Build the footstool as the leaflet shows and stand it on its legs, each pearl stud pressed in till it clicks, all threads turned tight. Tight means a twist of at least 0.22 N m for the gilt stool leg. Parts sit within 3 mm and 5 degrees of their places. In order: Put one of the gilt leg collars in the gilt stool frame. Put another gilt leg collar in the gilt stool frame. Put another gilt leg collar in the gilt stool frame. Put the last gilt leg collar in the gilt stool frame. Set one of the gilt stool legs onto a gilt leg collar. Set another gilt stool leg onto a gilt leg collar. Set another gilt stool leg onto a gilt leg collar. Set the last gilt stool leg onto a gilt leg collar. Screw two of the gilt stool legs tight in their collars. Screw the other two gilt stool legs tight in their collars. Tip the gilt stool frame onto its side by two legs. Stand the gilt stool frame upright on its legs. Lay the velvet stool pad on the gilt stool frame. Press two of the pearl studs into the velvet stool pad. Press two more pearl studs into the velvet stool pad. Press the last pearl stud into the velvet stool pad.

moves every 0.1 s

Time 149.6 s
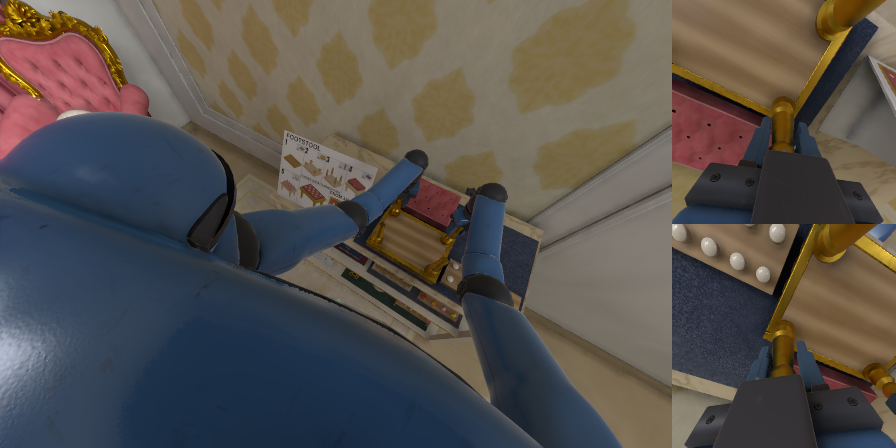C561 R612691349500600500401500486036e579625276 L563691382500600500402500519036e508626324

R500501500500441500500 L500501500500442500500
R500501500500441500500 L500501500500442500500
R500501500500442500500 L500501500500441500500
R500501500500442500500 L500501500500441500500
R500501500500442500500 L500501500500442500500
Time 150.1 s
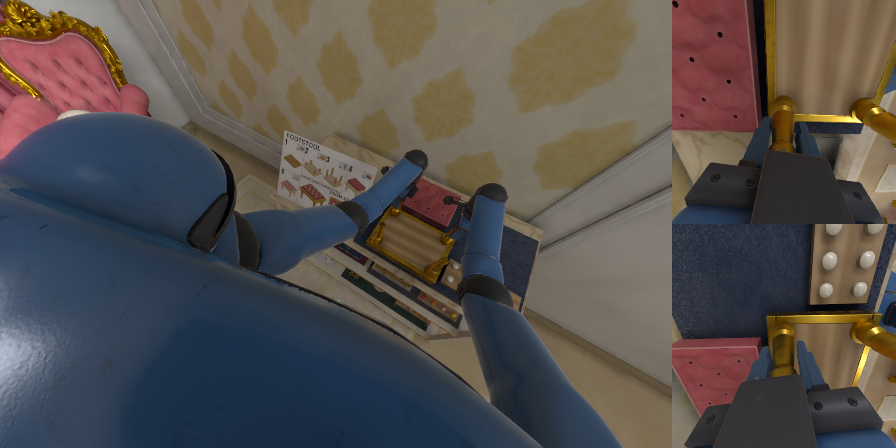C561 R612691349501600500469501405036e579626276 L563691382500600500440500420036e508626324

R500501500500442500500 L500501500500442500500
R500501500499441500500 L500501500500442500500
R500501500499441500500 L500501500500442500500
R500500501500442500500 L500501500500441500500
R500501500500442500500 L500501500499441500500
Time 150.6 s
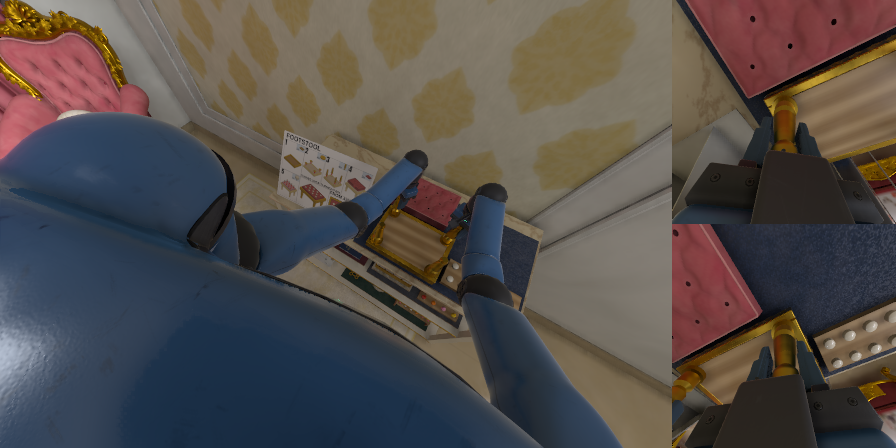C561 R612691349500600500571500430036e579625276 L563691382500600501545500411036e508626324

R500501500500441500500 L500501499499442500500
R500501500500441500500 L500501500500442500500
R500501500500442500500 L500501500500441500500
R500501500499442500500 L500501500500441500500
R500501500499442500500 L500501500500442500500
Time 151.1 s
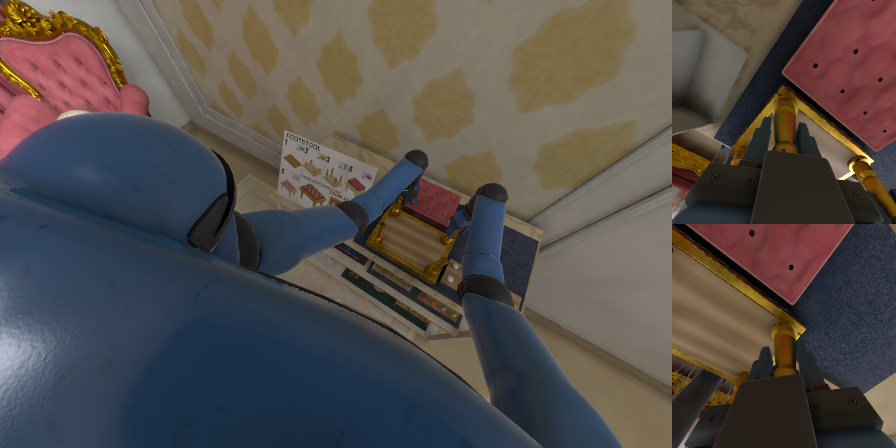C561 R612691349500600500594500533036e579625276 L563691382500600500600500501036e508626324

R499501500500441500500 L501500500500442500500
R499501499500441500500 L500500500500441500500
R500501500500442500500 L500501500500441500500
R500501500500445500464 L500501500500445500464
R500501500500464500500 L500501500500465500500
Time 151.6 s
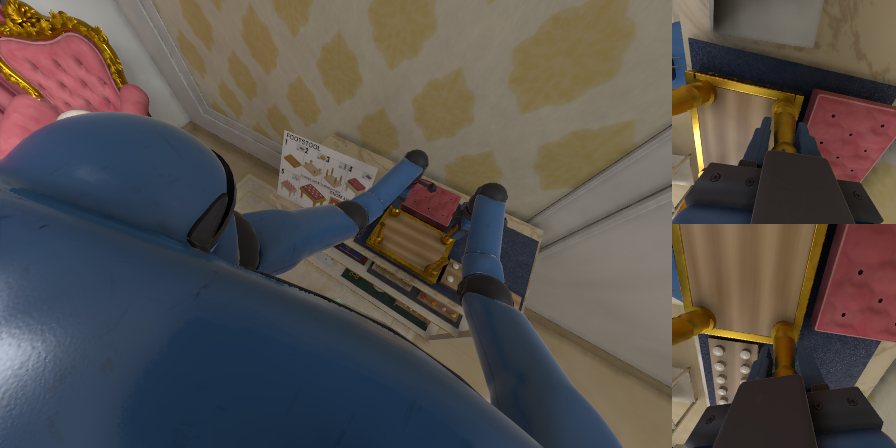C561 R611691349500600500514500599036e579625276 L563691382500600500545500589036e508626324

R500501500500489500500 L500501500500489500500
R500501500500521500500 L500501500500520500500
R500501500500547500500 L500501499500546500500
R500501500500557500500 L500501499500557500500
R500501500500558500500 L500501499500559500500
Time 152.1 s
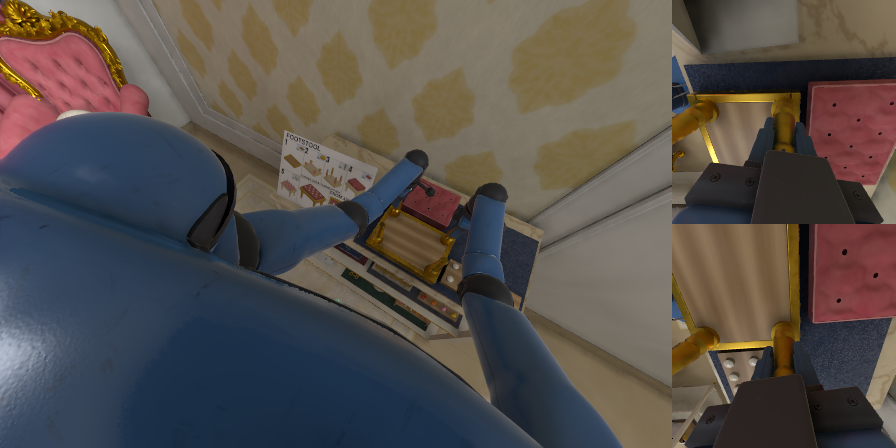C561 R611691349500600500556500583028e579625276 L563691382500600500579500561029e508626324

R500501499500559500500 L500501499500560500500
R500501499500559500500 L499501499500560500500
R499501499500559500500 L499501499500559500500
R499501499500559500500 L499501499500559500500
R499501498500559500500 L499501499500559500500
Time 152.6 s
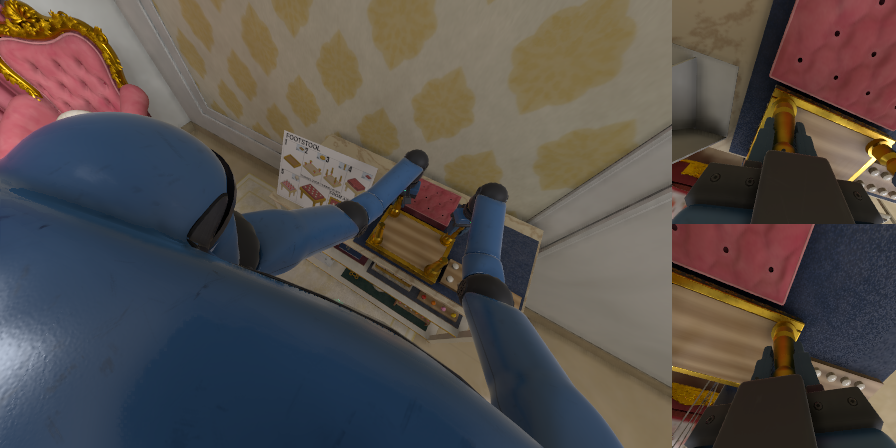C561 R612691349500600500599500485028e579625276 L563691382500600500589500454029e508626324

R498501498500559500500 L498501499500559500500
R498501499500559500500 L498501499500559500500
R498501499499559500500 L498501499500559500500
R498501499499559500500 L498501499500559501500
R497501499500559500500 L498501500500559501500
